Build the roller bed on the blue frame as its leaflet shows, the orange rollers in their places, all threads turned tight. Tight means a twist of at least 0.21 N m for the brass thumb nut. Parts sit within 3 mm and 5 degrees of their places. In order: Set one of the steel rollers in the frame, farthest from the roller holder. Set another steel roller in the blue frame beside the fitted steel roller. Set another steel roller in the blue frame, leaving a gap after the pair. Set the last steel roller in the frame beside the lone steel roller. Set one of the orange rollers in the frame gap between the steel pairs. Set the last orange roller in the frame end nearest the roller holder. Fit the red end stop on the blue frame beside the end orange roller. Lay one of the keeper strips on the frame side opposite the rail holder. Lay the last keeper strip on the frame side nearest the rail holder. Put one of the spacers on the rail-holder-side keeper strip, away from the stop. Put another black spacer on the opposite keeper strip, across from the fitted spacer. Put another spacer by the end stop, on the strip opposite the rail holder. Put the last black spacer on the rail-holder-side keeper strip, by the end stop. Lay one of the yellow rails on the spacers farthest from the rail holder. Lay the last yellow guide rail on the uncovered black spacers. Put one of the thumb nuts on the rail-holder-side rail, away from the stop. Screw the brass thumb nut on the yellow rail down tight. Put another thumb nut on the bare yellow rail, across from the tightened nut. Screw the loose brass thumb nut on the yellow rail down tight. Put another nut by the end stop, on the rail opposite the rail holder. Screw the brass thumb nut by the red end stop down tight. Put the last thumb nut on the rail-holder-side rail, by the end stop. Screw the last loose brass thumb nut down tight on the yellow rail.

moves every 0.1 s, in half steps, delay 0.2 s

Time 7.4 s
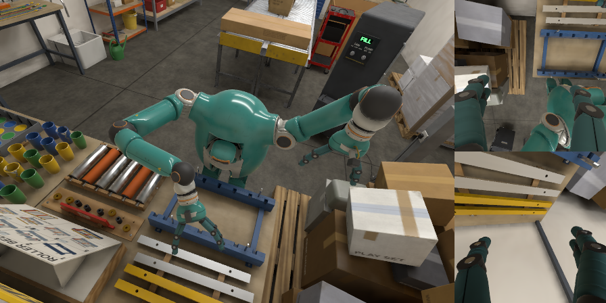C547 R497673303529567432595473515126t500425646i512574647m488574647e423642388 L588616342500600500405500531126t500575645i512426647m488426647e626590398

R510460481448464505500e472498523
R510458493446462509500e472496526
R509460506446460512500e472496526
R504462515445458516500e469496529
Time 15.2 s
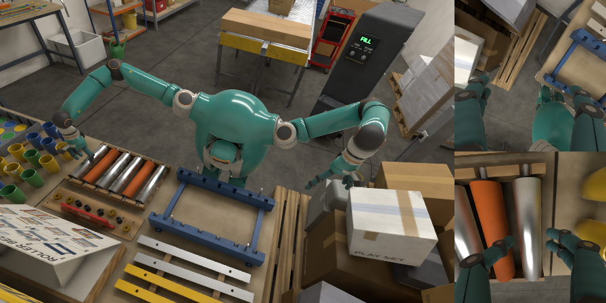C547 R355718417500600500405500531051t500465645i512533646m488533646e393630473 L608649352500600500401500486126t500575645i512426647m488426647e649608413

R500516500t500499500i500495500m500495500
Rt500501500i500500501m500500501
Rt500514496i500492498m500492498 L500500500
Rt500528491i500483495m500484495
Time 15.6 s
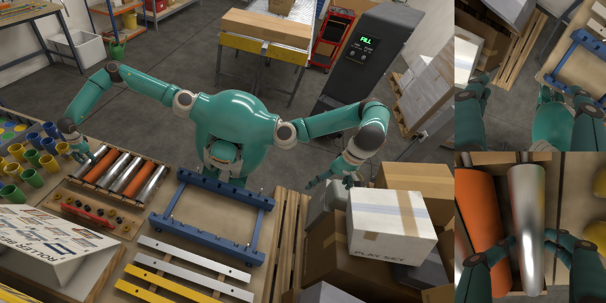C547 R355723417499600501405499531044t500468646i512529646m488529646e393631471 L608649352500600500401500486126t500575645i512426647m488426647e649608413

R500496500t500535486i500476492m500476492
R499470501i500476492
R497440500i500475492m500476492
R499408499
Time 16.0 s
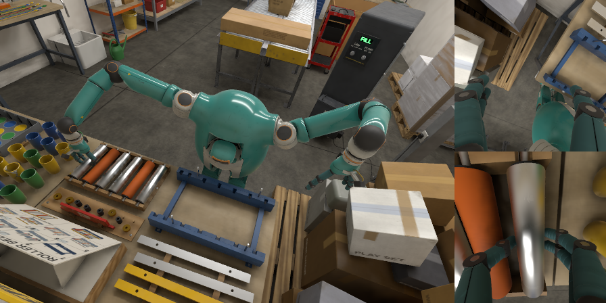C547 R356723417500600501405499531041t500471645i512529646m488529646e393631472 L608649352500600500401500486126t500575645i512426647m488426647e649608413

R507390498m500475492
R522388488
R542400477
R569426461
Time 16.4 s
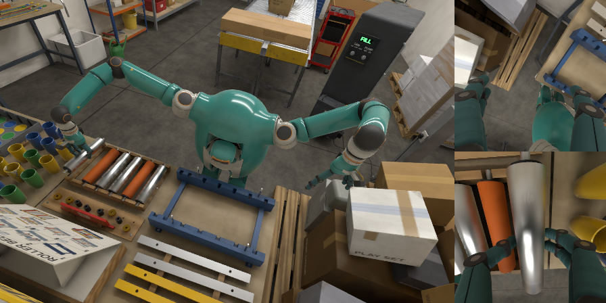C547 R356703417499600500405499531040t500471645i512529646m488529646e396627478 L608649352500600500401500486126t500575645i512426647m488426647e649608413

R593450448
R609474439
R615490436
R618498433
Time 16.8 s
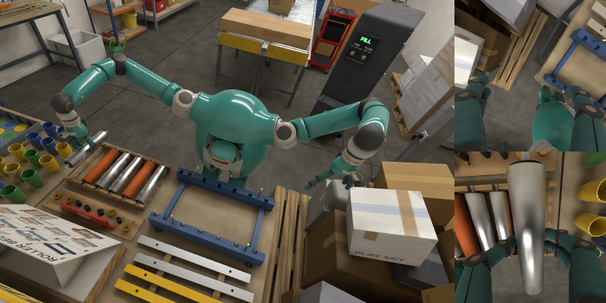C547 R372690407499600500405499531040t500471645i512529646m488529646e396626477 L608649352500600500401500486126t500575645i512426647m488426647e649608413

R616498435
R619496435
R618496436e488506424
R619496437e490504412
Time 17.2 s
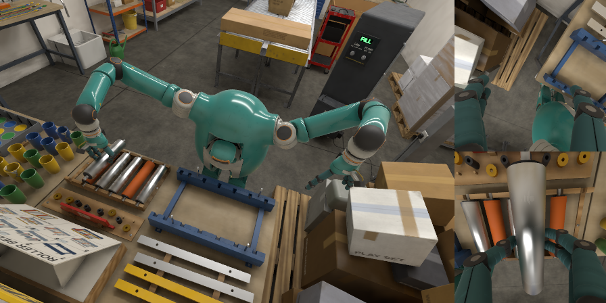C547 R397690394499600500405499531040t500471645i512529646m488529646e392628465 L608649352500600500401500486126t500575645i512426647m488426647e649608413

R621496439
R621498444
R622498446
R622496449
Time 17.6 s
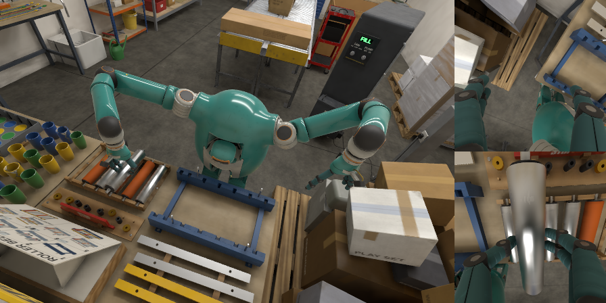C547 R423690380500600500405499531040t500471645i512529646m488529646e392630444 L608649352500600500401500486126t500575645i512426647m488426647e649608413

R627498450e535502381
R627496453e548496382
R627496456499500501500e558496386
R628498460e569498389
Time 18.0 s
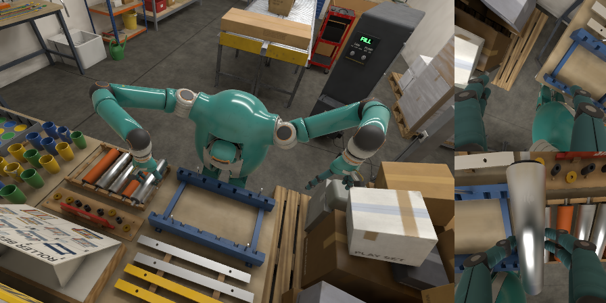C547 R450689370500600500405500531040t500471645i512529646m488529646e399631419 L608649352500600500401500486126t500575645i512426647m488426647e649608413

R628498463e580496397
R630498467e588496404
R632496467e595494414
R631500468e605496421
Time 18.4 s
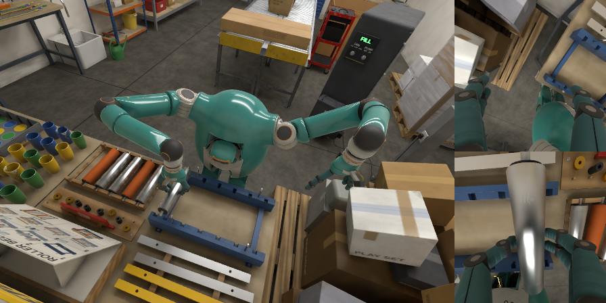C547 R477689361499600500405499531040t500471645i512529646m488529646e417630396 L608649352500600500401500486126t500575645i512426647m488426647e649608413

R630496470e612494433
R633498473e617496443
R631496471
R631498471
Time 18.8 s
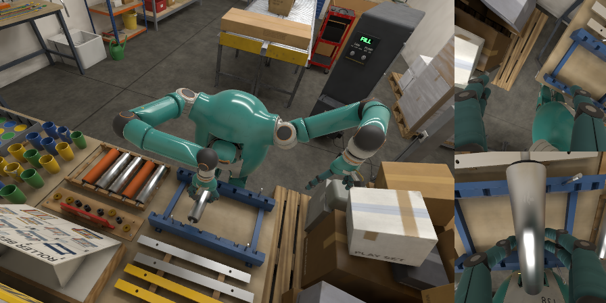C547 R506689355500600500405499531040t500471645i512529646m488529646e441629381 L608649352500600500401500486126t500575645i512426647m488426647e649608413

R630498473
R631498471497500500500
R630498470
R623504471
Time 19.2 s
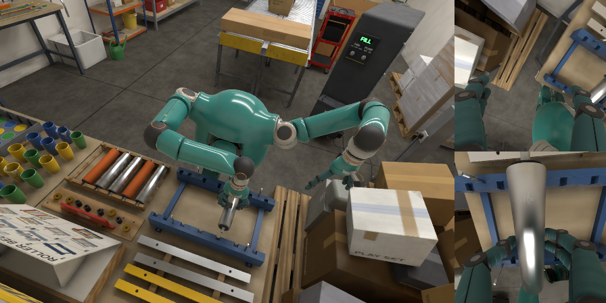C547 R534689349500600501405499531040t500471645i512529646m488529646e469630376 L608649352500600500401500486126t500575645i512426647m488426647e649608413

R610516476
R569548483
R528576491
R503576494
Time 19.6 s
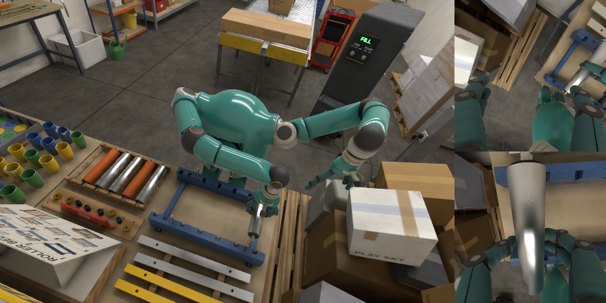C547 R559693344499600500405499531040t500471645i512529646m488529646e495635379 L609649352500600500401500486126t500575645i512426647m488426647e649608413

R497554497
R499526499
hold
hold
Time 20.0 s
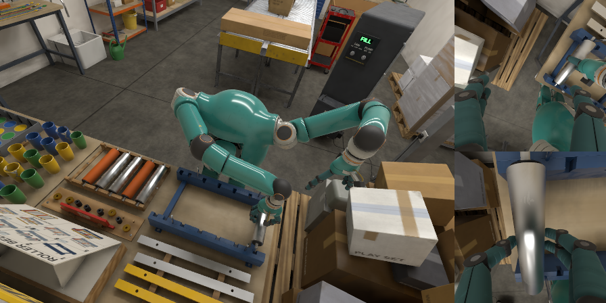C547 R561707343500600500405500531040t500471645i512529646m488529646e496642378 L608649352500600500401500486126t500575645i512426647m488426647e649608413

hold
hold
R500500500501500499500
R503504497504500499500
R503506494506500497500
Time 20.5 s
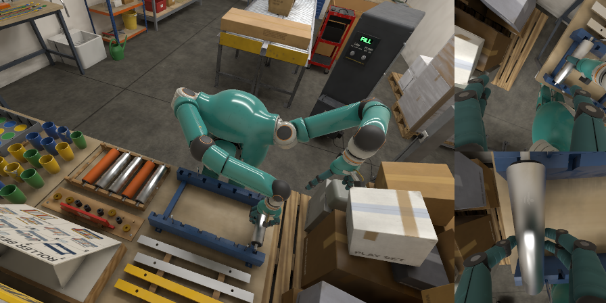C547 R561707343500600500405500531040t500471645i512529646m488529646e496642378 L608649352500600500401500486126t500575645i512426647m488426647e649608413

R503506494506500497500
R503506494504500499500
R503508497503500500500
R501508499
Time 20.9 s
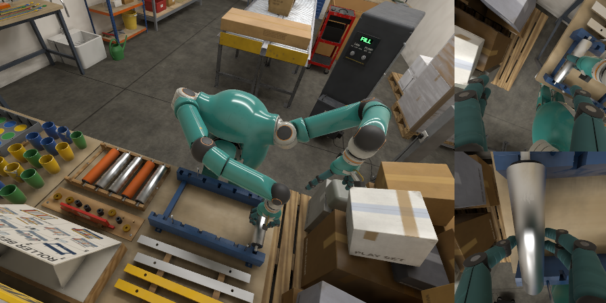C547 R561709342501600503405500531040t500471645i512529646m488529646e497645378 L608649352500600500401500486126t500575645i512426647m488426647e649608413

R500508500
R500508500
R500510500
R500508500
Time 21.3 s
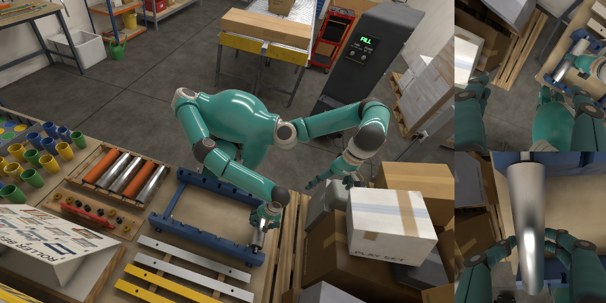C547 R562712342501600504405500531040t500471645i512529646m488529646e498646378 L608649352500600500401500486126t500575645i512426647m488426647e649608413

R499508501
R499508501
R500510500
R500508500
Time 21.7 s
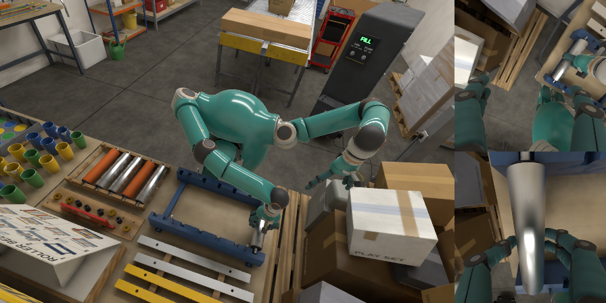C547 R562714342501600504405500531040t500471645i512529646m488529646e498648378 L608649352500600500401500486126t500575645i512426647m488426647e649608413

R500508500
R500506500
hold
hold
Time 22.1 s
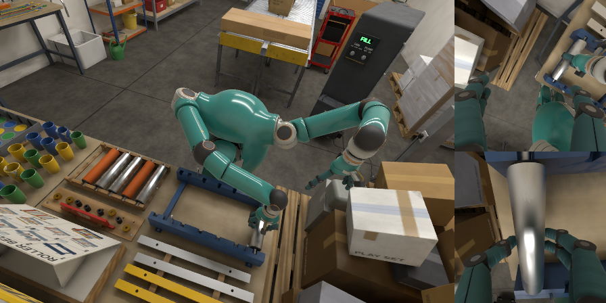C547 R561717341501600504405500531040t500471645i512529646m488529646e498649378 L608649352500600500401500486126t500575645i512426647m488426647e649608413

R500500500t500524491i500481494m500481494
Rt500509498i500493499m500493499
Rt500499500i500501500m500501500
Rt500498500i500502500m500502500
Rt500497500i500503500m500503500
Rt500496500i500504500m500504500
hold
Ri500502500m500502500
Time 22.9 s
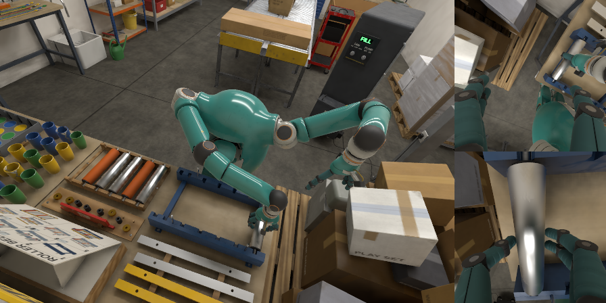C547 R562717341501600504405500531047t500468645i512532647m488532647e498649378 L608649352500600500401500486126t500575645i512426647m488426647e649608413

hold
Rt500499500
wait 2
R500472500
R496444501t500501500i500499500m500499500
R470432510
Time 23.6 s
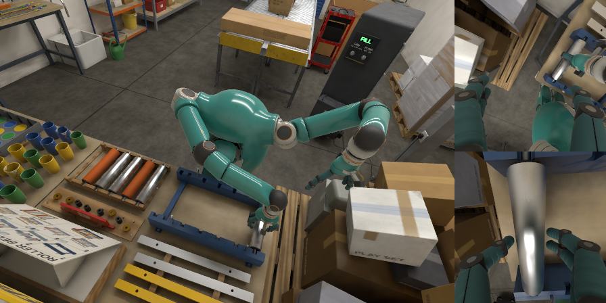C547 R562717342501600504405500531052t500465645i512534647m488534647e498648378 L608649352500600500401500486126t500575645i512426647m488426647e649608413

R438440521
R403464528
R380488534
R370500539
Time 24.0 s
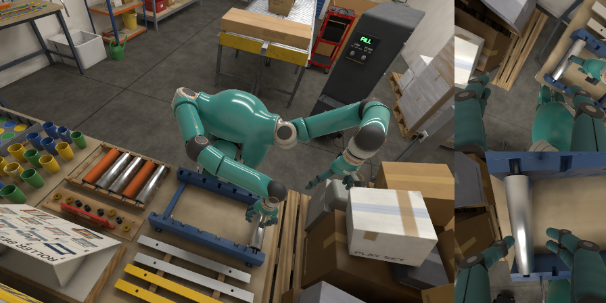C547 R553703344501600503405500531051t500466645i512533647m488533647e482639375 L609649352500600500401500486126t500575645i512426647m488426647e649608413

R369502540
R370502542501500501500
R370502542
R370502539
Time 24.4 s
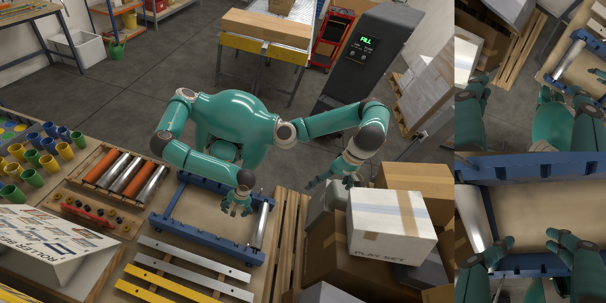C547 R525703352502600503405501531051t500466645i512533647m488533647e452637376 L608649352500600500401500486126t500575645i512426647m488426647e649608413

R370502539
R370500539e384490568
R370500539500500500500
R372500540
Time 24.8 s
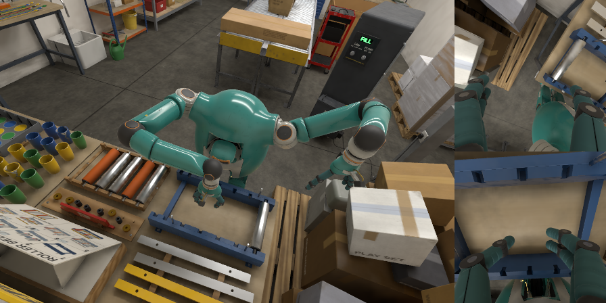C547 R498703361502600503405501531051t500466645i512533647m488533647e425636388 L608649352500600500401500486126t500575645i512426647m488426647e649608413

R372500540
R372500540
R372500540e428490614
R370500539499500501500
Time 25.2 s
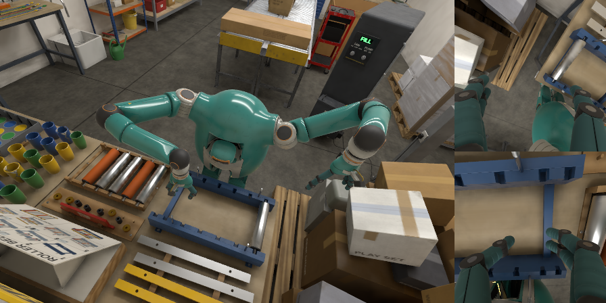C547 R470703369502600502405501531051t500466645i512533647m488533647e404635409 L608649352500600500401500486126t500575645i512426647m488426647e649608413

R370500539
R372502540
R373500539
R372500537
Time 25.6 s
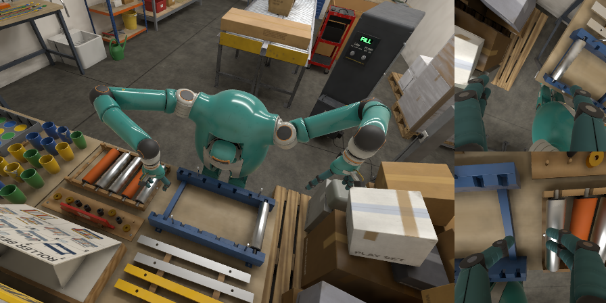C547 R442703378501600501405501531051t500466645i512533647m488533647e393634435 L608649352500600500401500486126t500575645i512426647m488426647e649608413

R370500539
R370500539499500501500
R372500537
R376500539
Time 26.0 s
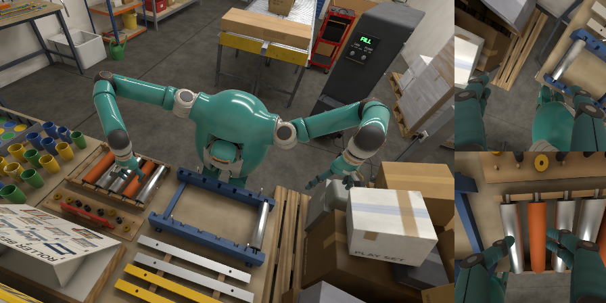C547 R414703386501600501405500531051t500466645i512533647m488533647e391631457 L608649352500600500401500486126t500575645i512426647m488426647e649608413

R385502536
R417508525
R449514515499500501500
R476510507
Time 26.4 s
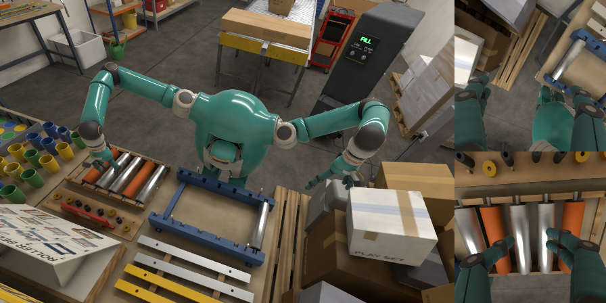C547 R389704394500600501405500531051t500466645i512533647m488533647e392630466 L608649352500600500401500486126t500575645i512426647m488426647e649608413

hold
hold
hold
hold
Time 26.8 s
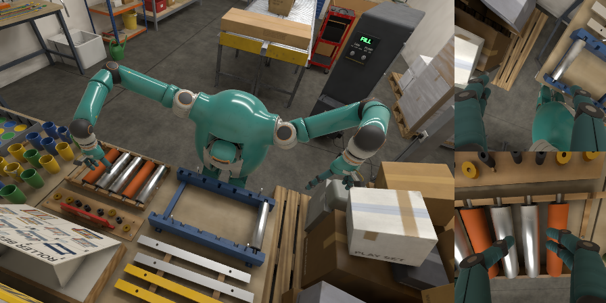C547 R384705395500600500405500531051t500466645i512533647m488533647e392630467 L608649352500600500401500486126t500575645i512426647m488426647e649608413

hold
R506514517
R513530538
R518542556
R519548561500500497500
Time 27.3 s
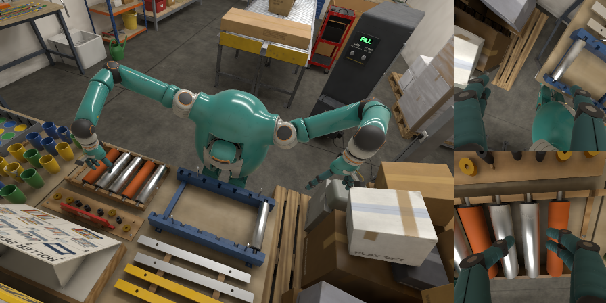C547 R385708399499600500405500531051t500466645i512533647m488533647e393629470 L608649352500600500401500486126t500575645i512426647m488426647e649608413

R513552541
R506554520t500504500i500496500m500496500
R503546506t500505500i500495500m500495500
R500532500i500495500m500495500
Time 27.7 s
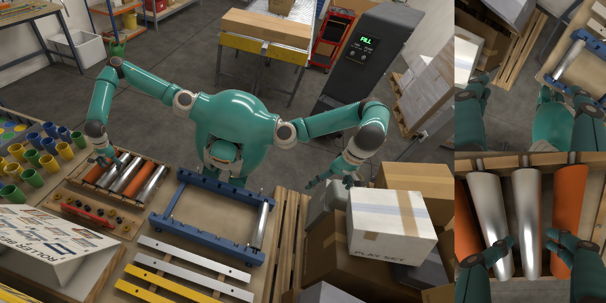C547 R388719408501600500405501531050t500466645i512533647m488533647e394629474 L608649352500600500401500486126t500575645i512426647m488426647e649608413

R500516500t500505500i500495500m500495500
Rt500505499i500497499m500497499
Rt500518495i500488497m500488497
Rt500529489i500479494m500479494
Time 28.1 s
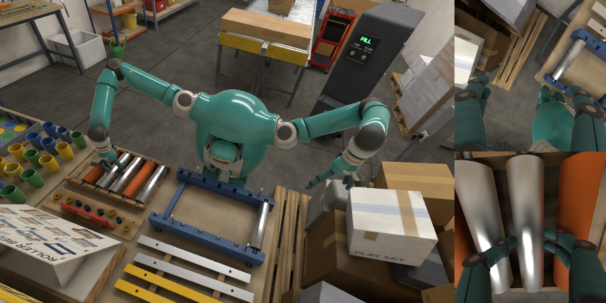C547 R389722408500600500405500531042t500469646i512529647m488529647e394629473 L609649352500600500401500486126t500575645i512426647m488426647e649608413

Rt500532486i500476492m500476492
R497502500t500532487i500476492m500476492
R497480500
R497450500m500475492
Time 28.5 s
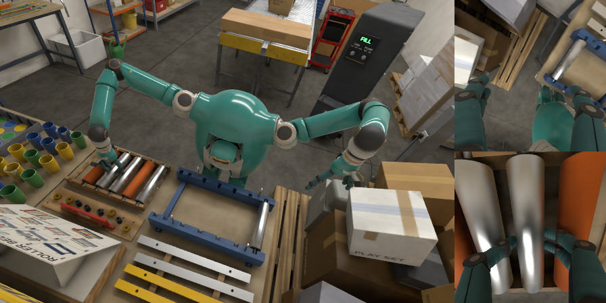C547 R389723408500600500405500531039t500471645i512528646m488528646e394630473 L609650352500600500401500486126t500575645i512426647m488426647e649608413

R500416497i500475492
R506394497
R518392490
R534402480
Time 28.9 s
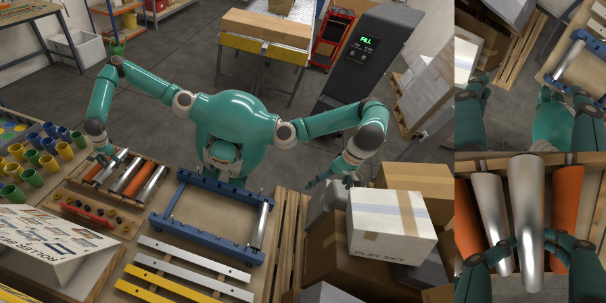C547 R389708407500600500405500531039t500471645i512528646m488528646e396626478 L608649352500600500401500486126t500575645i512426647m488426647e649608413

R559424462
R583446446
R599472438501498501500
R606488433
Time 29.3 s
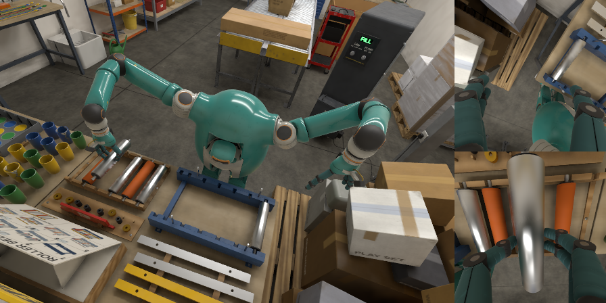C547 R400691400500600500405501531039t500472645i512528646m488528646e395626474 L608649352500600500401500486126t500575645i512426647m488426647e649608413

R609498433e480524397
R609498433e488518388
R612498436e500516380
R614498440e509516378
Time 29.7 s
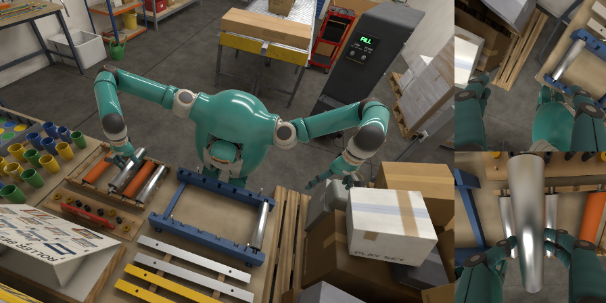C547 R424690386500600500405500530039t500472645i512528646m488528646e391631452 L608649352500600500401500486126t500575645i512426647m488426647e649608413

R612498445e522514377
R612496447e535508378
R618498450500500500500
R621496456
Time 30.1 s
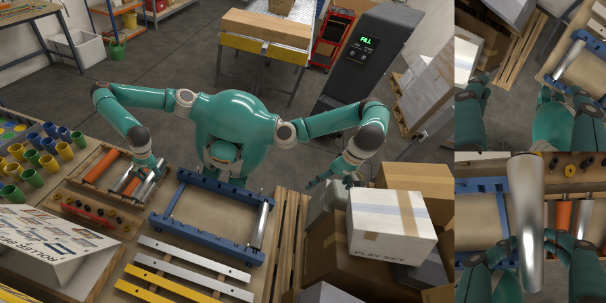C547 R448690374500600501405500531039t500472645i512528646m488528646e396634426 L608649352500600500401500486126t500575645i512426647m488426647e649608413

R621498461
R621498464
R623498466
R624496470e595490414
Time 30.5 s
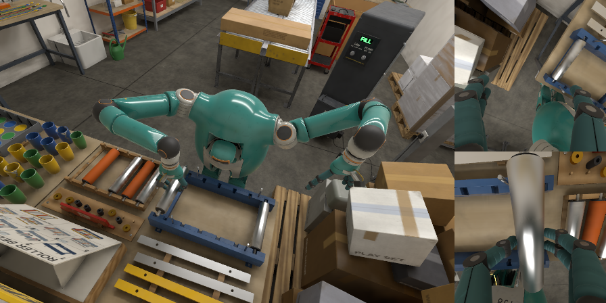C547 R474690365500600501405500531039t500472645i512528646m488528646e410635401 L608649352500600500401500486126t500575645i512426647m488426647e649608413

R627496473499500501500e601488422
R625496474e606492431
R625500474e609496442
R623498474e612494453
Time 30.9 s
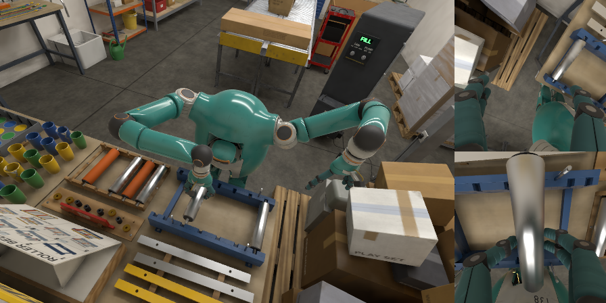C547 R501690359500600501405499531039t500472645i512528646m488528646e432634384 L608649352500600500401500486126t500575645i512426647m488426647e649608413

R624498473e617496463
R620502474e617500471
R610516476
R592536480
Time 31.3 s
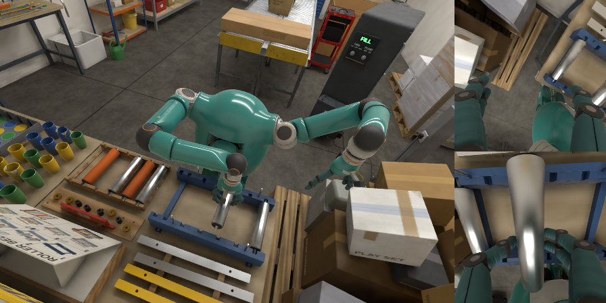C547 R528690353500600501405499531039t500472645i512528646m488528646e458633376 L608649352500600500401500486126t500575645i512426647m488426647e649608413

R565556485
R541572489
R520568494
R506550497
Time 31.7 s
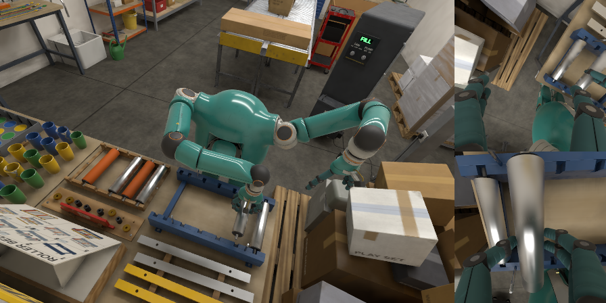C547 R543702350500600501405499531039t500472645i512528646m488528646e474640374 L609649352500600500401500486126t500575645i512426647m488426647e649608413

R500524500499500499500
R499506501
hold
hold
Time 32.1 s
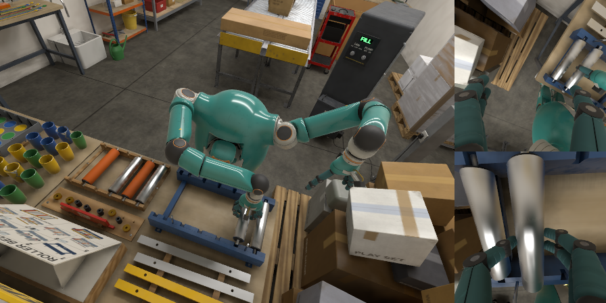C547 R544709350500600500405500531039t500472645i512528646m488528646e474644373 L608649352500600500401500486126t500575645i512426647m488426647e649608413

hold
R499498499
R499504499500502500500
R497508497
R499508499
R500508500
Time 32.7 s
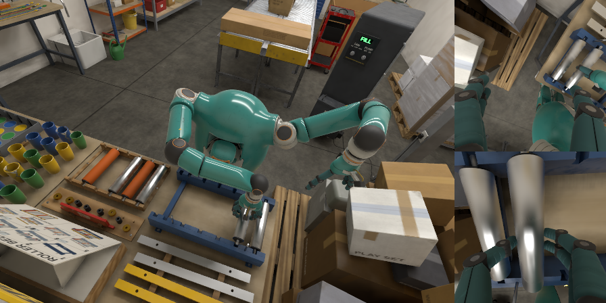C547 R544710350500600500405500531039t500472645i512528646m488528646e474644373 L608649352500600500401500486126t500575645i512426647m488426647e649608413

R500508500
R500508500
R500508500
R500510500
